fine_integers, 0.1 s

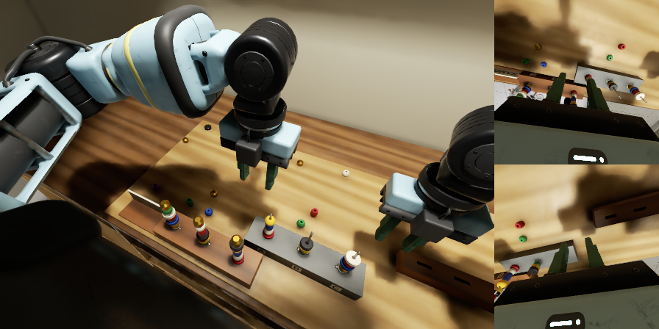R 453 -125 908, -6 0 -100, -2 -100 0, 32. L 430 130 963, 0 0 -100, -1 -100 0, 40. Base. Camera 199 35 1267, 61 30 -74, 45 -90 0
45332,-12489,90775,31363,-300,-892,3245,42966,12960,96317,31394,-115,67,4033,0,0,0

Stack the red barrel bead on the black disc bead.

47043,-7621,89475,31394,-296,-908,3245,46417,17245,96117,31407,-108,94,4033,19,-4,5
